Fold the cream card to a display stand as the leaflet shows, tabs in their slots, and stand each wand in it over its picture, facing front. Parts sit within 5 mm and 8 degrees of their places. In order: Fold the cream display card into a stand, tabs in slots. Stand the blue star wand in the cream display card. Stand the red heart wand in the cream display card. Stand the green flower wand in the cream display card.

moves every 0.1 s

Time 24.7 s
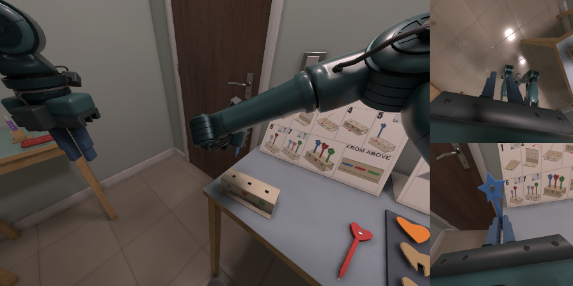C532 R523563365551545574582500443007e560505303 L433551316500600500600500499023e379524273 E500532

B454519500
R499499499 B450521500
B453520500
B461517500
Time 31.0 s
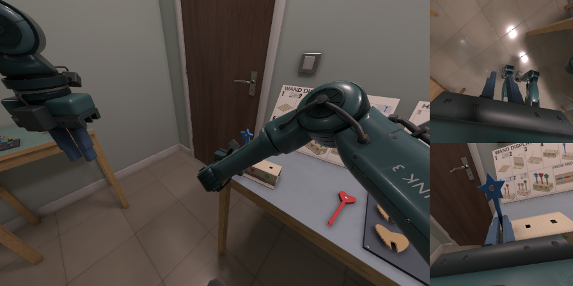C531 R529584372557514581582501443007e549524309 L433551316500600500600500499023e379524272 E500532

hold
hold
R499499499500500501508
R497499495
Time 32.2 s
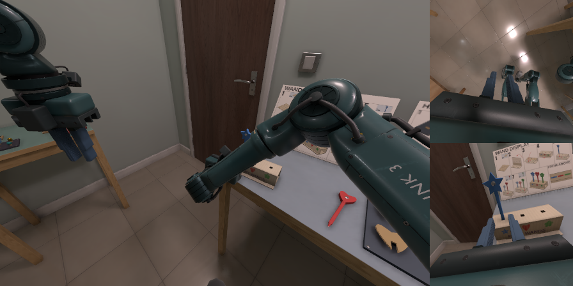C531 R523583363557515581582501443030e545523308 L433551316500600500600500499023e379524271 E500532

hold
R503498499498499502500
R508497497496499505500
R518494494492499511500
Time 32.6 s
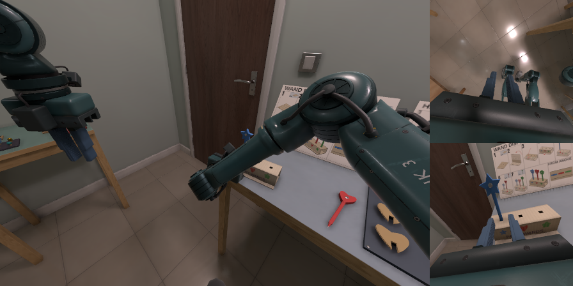C531 R525583362555521581582503444030e548520308 L433551316500600500600500499023e379524271 E500532

R527492491487498517500
R537490486481497523500
R544490482477497528503
R548492479475499530500e599484458
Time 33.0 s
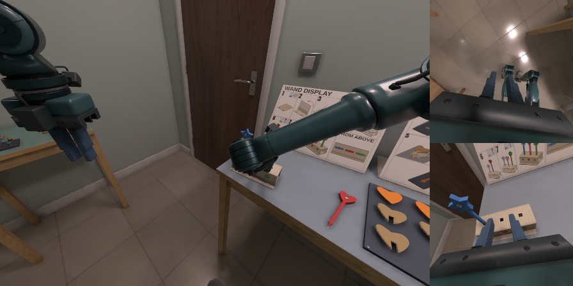C531 R539579357540555573582514444033e580509300 L433551316500600500600500499023e379524271 E500532

R549495478474500530500e593499449
R550497476472501530500
R552499475469501530500
R554502474467502530500
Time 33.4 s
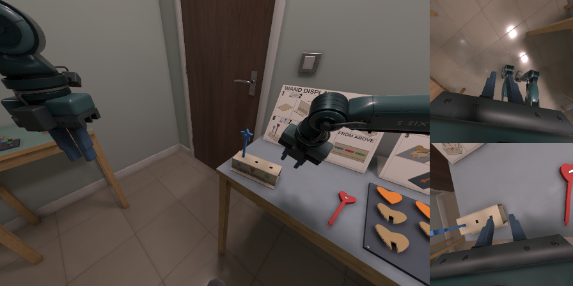C531 R564577345502593536571524434033e616514278 L433551316500600500600500499023e378524271 E500532

R555506473466503529503
R555510472466503526500
R554513473466502524500
R550517475468502521500
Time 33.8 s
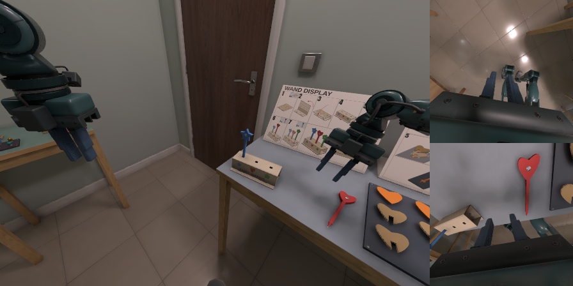C531 R587581334465593490560514421036e628527267 L433551316500600500600500499023e379524271 E500532

R544520479472501516500e497512511
R534520484479500511500
R524517489486500506500
R515513493492500503500
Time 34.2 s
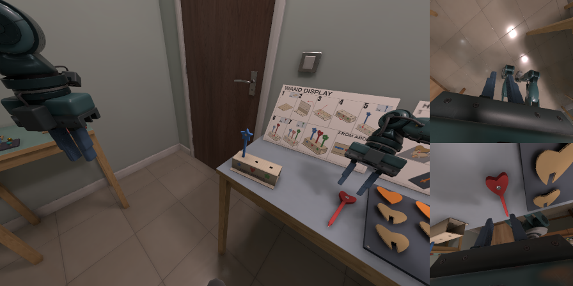C531 R601589328452581467558501419036e626532271 L433551316500600500600500499023e379524271 E500532

R508509496496500501500
R503505498
hold
R501500500
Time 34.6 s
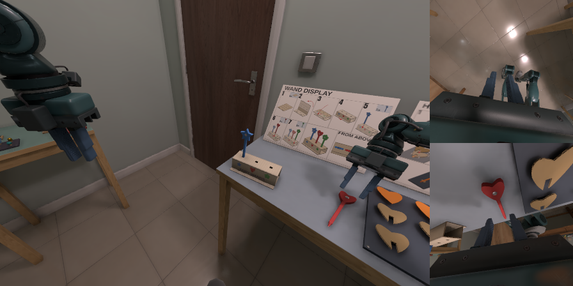C531 R602590327451580465558500419036e626534272 L433551316500600500600500499023e379524271 E500532

hold
hold
R497504498
R494508496500499500496
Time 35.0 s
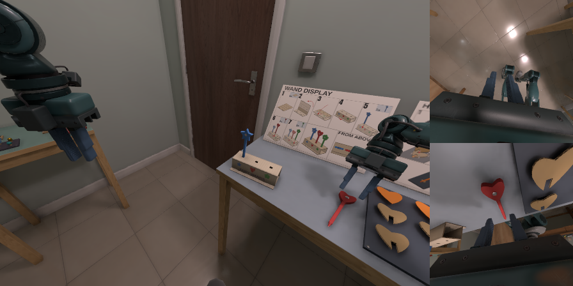C531 R601591327451580465559500419035e626534272 L433551316500600500600500499023e379524271 E500532

R491514492500498500500
R488518490500498500497
R488520490
R490519492500499500496
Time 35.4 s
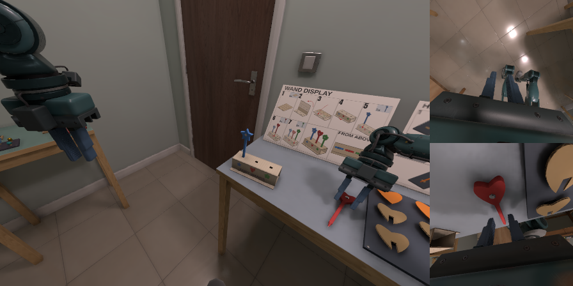C531 R597599323452580464560500420025e628536270 L433551316500600500600500499023e379524271 E500532

R494517495
R497514498
R499510499
R500505500
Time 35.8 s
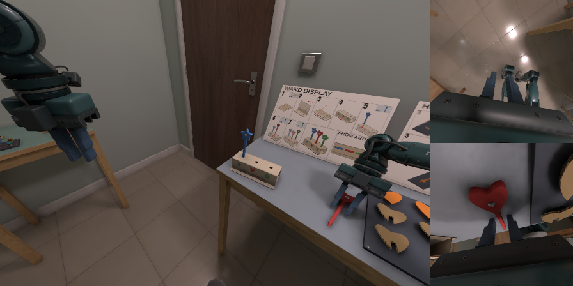C531 R595604322452580463561500421025e628538270 L433551316500600500600500499023e379524272 E500532

R500505500500500500475
hold
hold
hold
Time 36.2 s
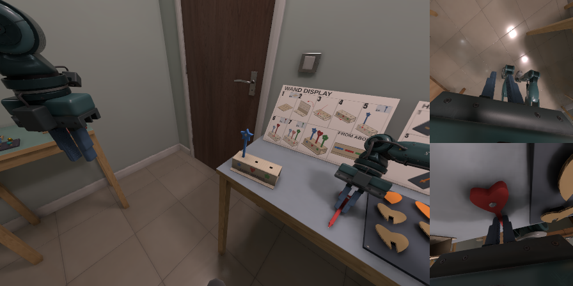C531 R596603322452580463561500421007e628538270 L433551316500600500600500499023e379524272 E500532

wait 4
R498501501
R496495502
R493482504501499500500
R490468506502499499500
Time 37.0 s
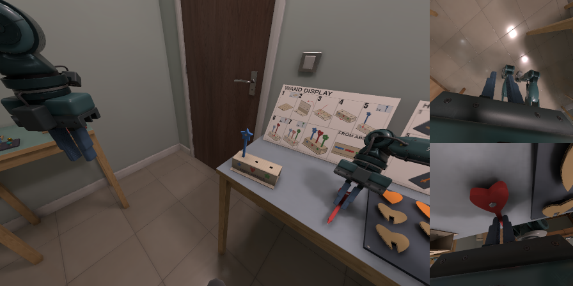C531 R593598323453580464561500421007e628537270 L433551316500600500600500499023e379524271 E500532

R484457511506499496500
R477450516510499493500
R470448521516498489500e494473501
R465451526522497485500e490468504
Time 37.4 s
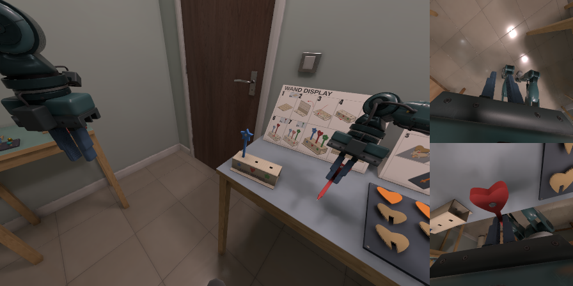C531 R583577331465591479564507423007e626529270 L433551316500600500600500499023e379524271 E500532

R461458530527496480500
R459466533530496477500
R457474536531495474500
R457482536531495472500
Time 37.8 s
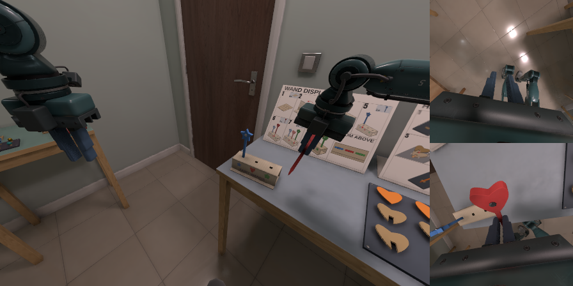C531 R564564345501598521573514433007e617514276 L433551316500600500600500499023e379524272 E500532

R457492535530495471500e451464528
R458499534528495470500
R462505530525496472500
R467510525520497477500
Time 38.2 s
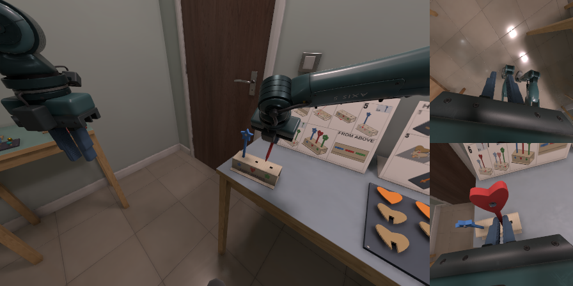C531 R547563358535574557581506442007e593501289 L433551316500600500600500499023e379524271 E500532

R476513519514498483500
R483513513510499488500
R490509508505500494500
R495506504502500497500
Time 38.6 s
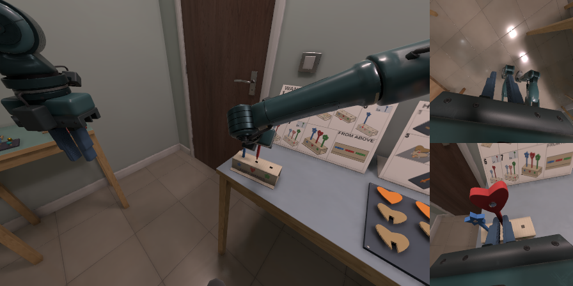C531 R540568363545561566583501443007e577502297 L433551316500600500600500499023e379524271 E500532

hold
hold
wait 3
R500501500500501500500
R501502501500502501500
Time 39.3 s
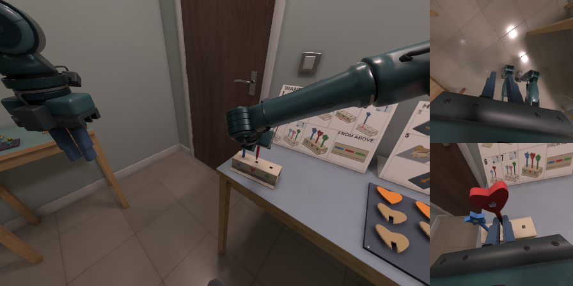C531 R540568364545560566582500443007e576502297 L433551316500600500600500499023e379524271 E500532

R502504501
R502506501500501500500
R501510500500501500500
R500513500
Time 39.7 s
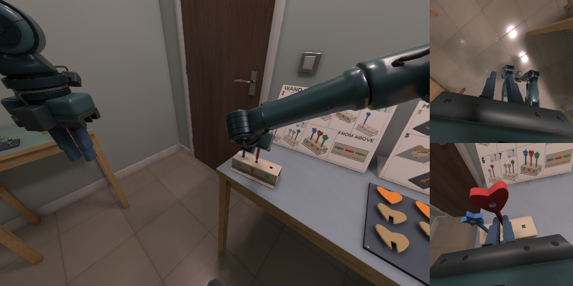C531 R540570364546560565581501442007e576504299 L433551316500600500600500499023e379524271 E500532

R500515500
R500515500
R500516500
R500518500e499512507
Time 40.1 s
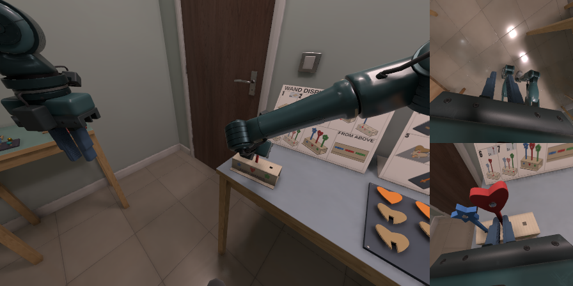C531 R540577364546560565581501441007e575507301 L433551316500600500600500499023e379524271 E500532

R500517500e502515508
R500513500e503514506
R500508500e502509504
R500505500
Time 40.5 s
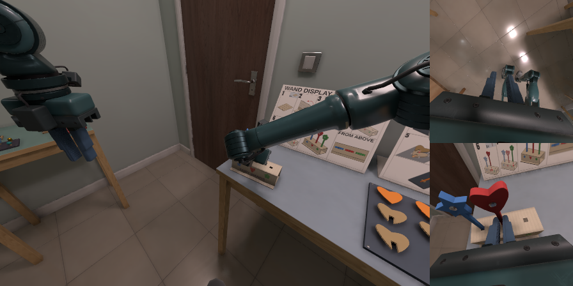C531 R540583364546560565581501441007e576512303 L433551316500600500600500499023e379524271 E500532

hold
hold
E498500
E483500
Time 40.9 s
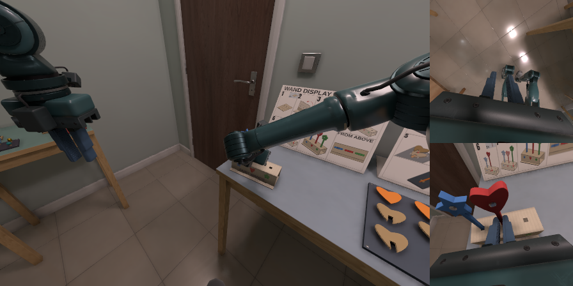C531 R540584364546560565581501442007e575513304 L432551316500600500600500500023e378524271 E500532

E456500
E422500
E391500
E370500
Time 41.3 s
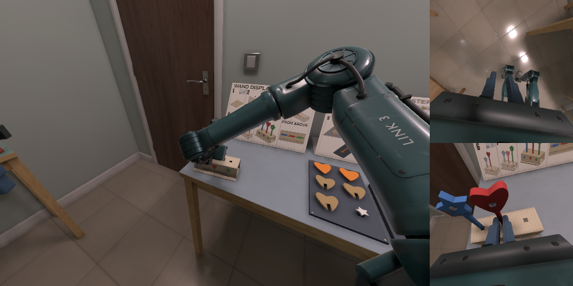C531 R493584369522560577596501472007e546513324 L408551288500600500594500533023e372525228 E481532

E364500
E372500
E393500
E426500
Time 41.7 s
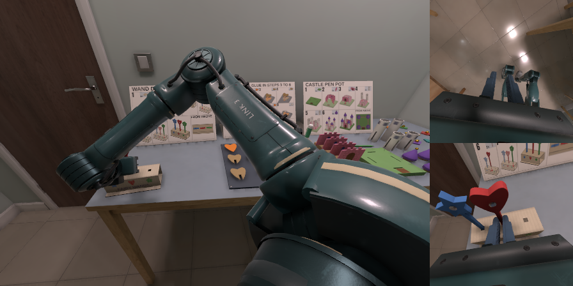C531 R429584349483560578598501520007e497513334 L392551237500600500568500573023e388525167 E453532

hold
hold
hold
hold
hold
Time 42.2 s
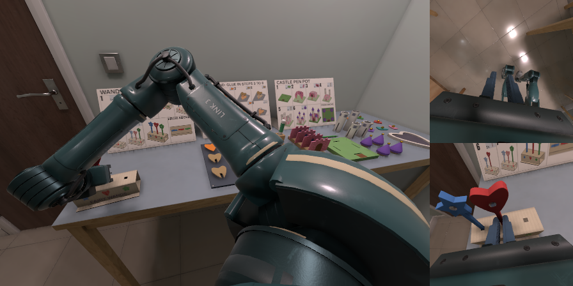C531 R413584338472560575594501534007e483513333 L392551222500600500557500582023e398524152 E445532

hold
hold
R500503500499500500518
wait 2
R500499501
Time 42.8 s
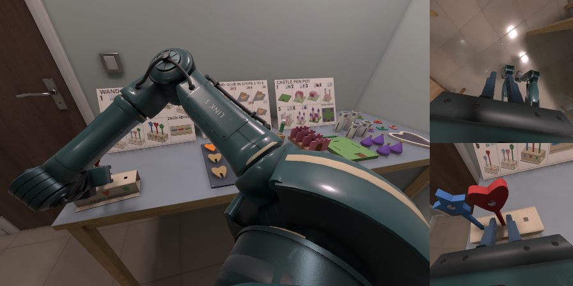C531 R413584338472560575594501534025e483513333 L392551222500600500557500582023e398524152 E445532

hold
hold
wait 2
R500499498
R502497494
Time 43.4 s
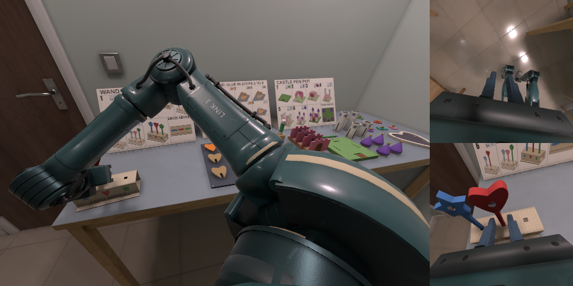C531 R413584338472561575594501534025e483513333 L392551222500600500557500582023e398524152 E445532

R504494488500500500503
R507490482
R512487481499499498500
R517484483496497495500
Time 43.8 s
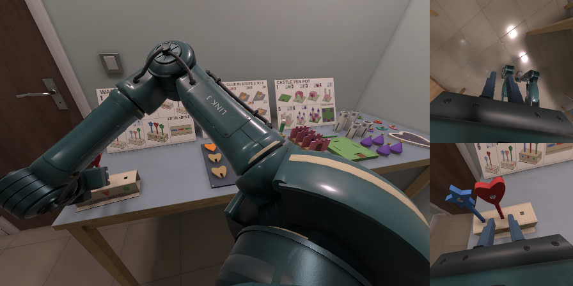C531 R416580331472561574594501534028e484510331 L392551222500600500557500582023e398524152 E445532

R526481489491495491500
R537477495486492486500
R548474501482489483500
R555473506478486481500
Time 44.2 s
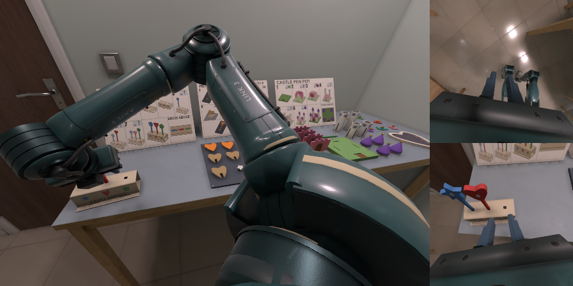C531 R432570328478578558588491546028e502503339 L392551222500600500557500582023e398524152 E445532

R558472509476483480500
R559472510475482481500
R556474510476483484500
R550476510478484487500
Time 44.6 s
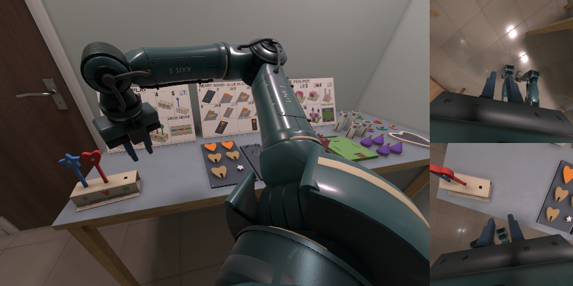C531 R456558332491597523571490570028e531509349 L392551222500600500557500582023e398525152 E445532

R541480509482487490500
R531484507486491493500
R522489505491494496500
R513494503496497498500
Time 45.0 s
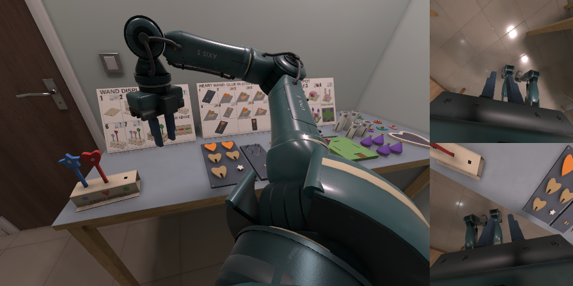C531 R469551335498600502559499581028e543515351 L392551222500600500557500582023e398524152 E445532

R506497502498499498500
hold
hold
hold
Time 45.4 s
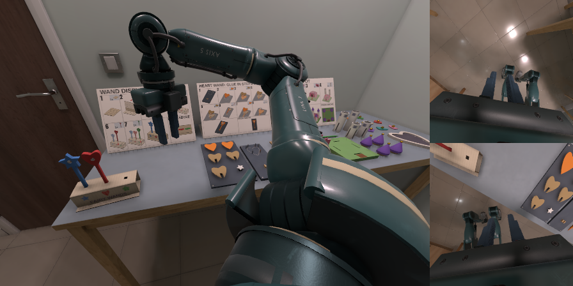C531 R472550336500600499558500582028e543516351 L392551222500600500557500582023e398524152 E445532

hold
B500499499
B500497498
B500494496
B499492494
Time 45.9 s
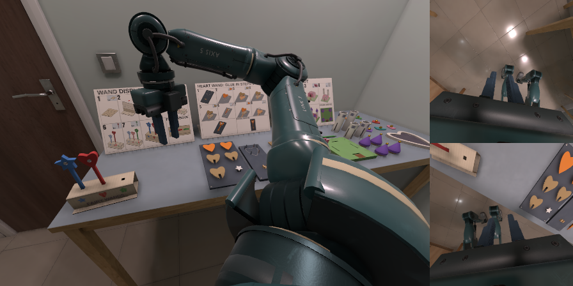C531 R472550336501600499558500582028e543516351 L392551222500600500557500582023e398524152 E445532

B498490492
B498488490
B498486488
B497484487
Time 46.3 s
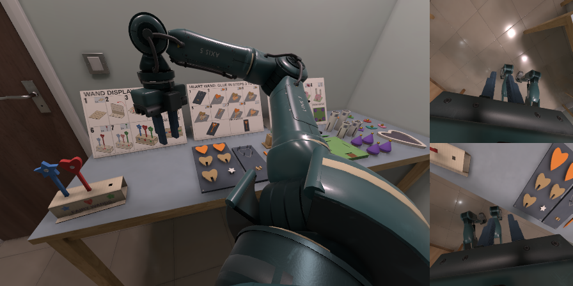C531 R472550336501600499558500582028e542516350 L392551222500600500557500582023e398524151 E445532

B497482486
B497480484
B496478482
B496476481
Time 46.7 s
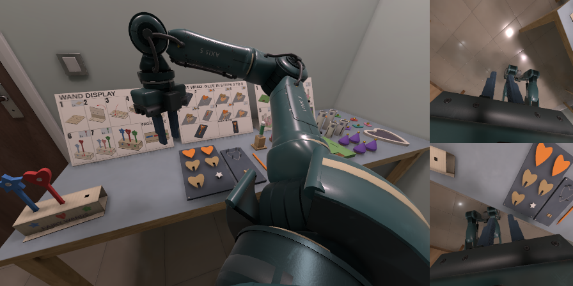C531 R472550336501600499558500582028e541516350 L392551222500600500557500582023e398524150 E445532

B496475480
B495473478
B495471476
R501500500 B494469475
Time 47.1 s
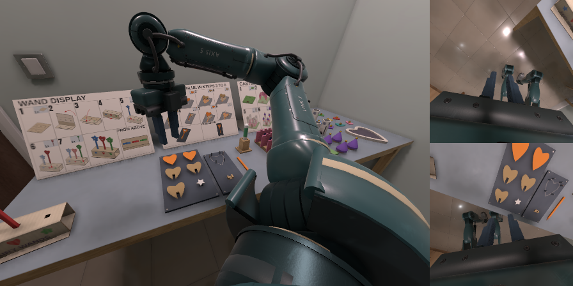C531 R472550336500600499558500582028e543516351 L392551222500600500557500582023e398524152 E445532

B494468475
B494467474
B494466472
B494465471
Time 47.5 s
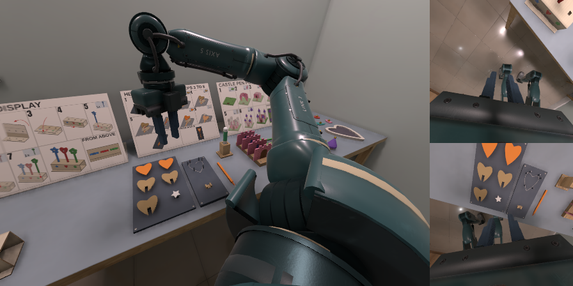C531 R472550336500600499558500582028e541516350 L392551222500600500557500582023e397524149 E445532

B493463470
B493462470
B493462469
B493461469
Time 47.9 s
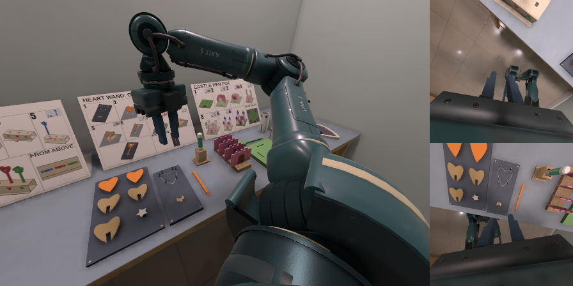C531 R472550336500600499558500582028e540516350 L392551222500600500557500582023e397524149 E445532

B493461468
B493460468
B493460467
B492459467
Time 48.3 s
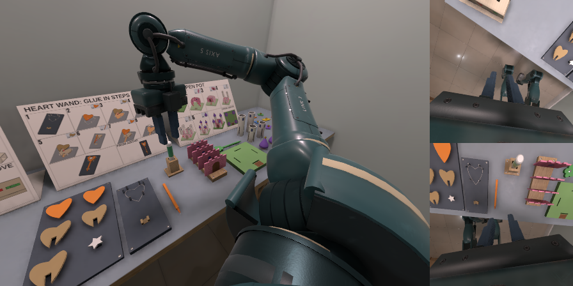C531 R472550336500600499558500582028e540516350 L392551222500600500557500582023e397524149 E445532

B492459467
B492460468
B493460468
B493460468
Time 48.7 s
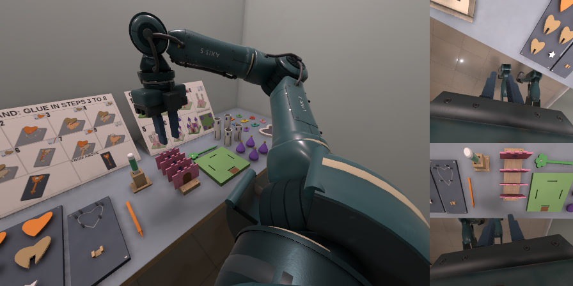C531 R472550336500600499558500582028e540516350 L392551222500600500557500582023e397524149 E445532

B493460468
B493461468
B493462468
B493463469
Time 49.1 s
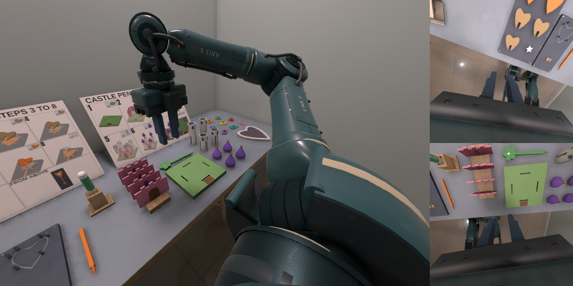C531 R472550336500600499558500582028e540516350 L392551222500600500557500582023e397524149 E445532

B493463470
B493464471
B494465472
B494466473
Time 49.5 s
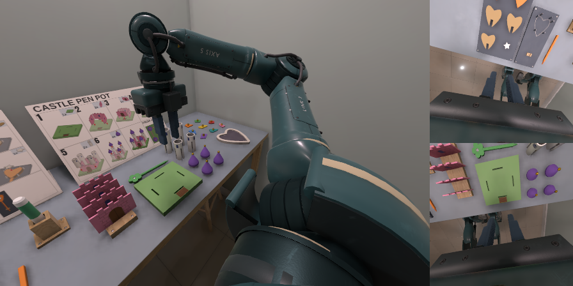C531 R472550336500600499558500582028e541516350 L392551222500600500557500582023e397524149 E445532

B494467474
B494469475
B495471476
B495472478
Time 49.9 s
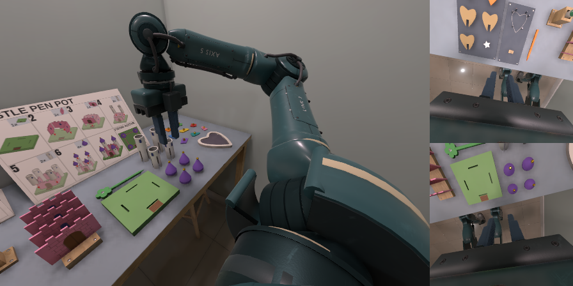C531 R472550336500600499558500582028e543516351 L392551222500600500557500582023e398524152 E445532

B496473479
B496475480
B496478481
B496480483
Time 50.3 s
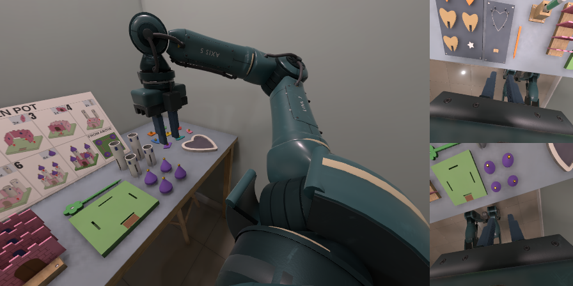C531 R472550336500600499558500582028e542516350 L392551222500600500557500582023e397524150 E445532

B497481485
B497483487
B498485488
B498487490
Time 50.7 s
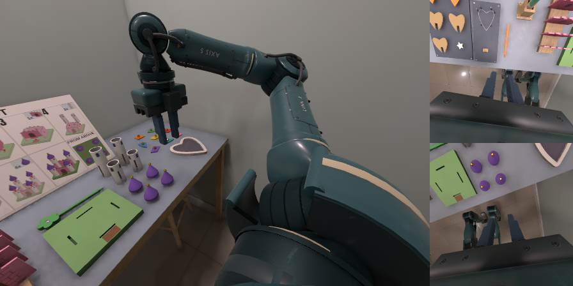C531 R472550336500600499558500582028e542516350 L392551222500600500557500582023e398524151 E445532

B498489491
B499492493
B499494495
B499496497
